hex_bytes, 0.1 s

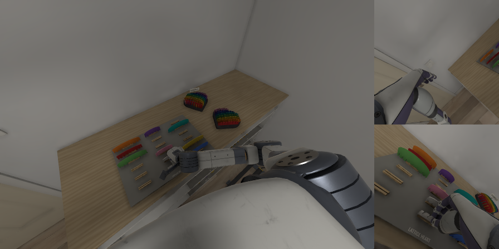R -66 637 266, 0 100 0, -58 0 82, 0, tips 15 40 124, 21 52 122, 4 52 124, -10 41 67, -21 38 63. L -596 199 -29, 0 100 0, 44 0 -90, 96, tips 15 12 123, 21 -106 124, 4 -106 125, -13 -107 122, -28 -104 102. Base. Head -26 50. Camera 688, 0 77 64, 100 0 0

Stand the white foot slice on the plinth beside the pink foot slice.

7FE8047A480180080EFFF800800800800800800800800800800800800800800800800800800800800800000800800800800800800800800800800800800800800800800800800800800
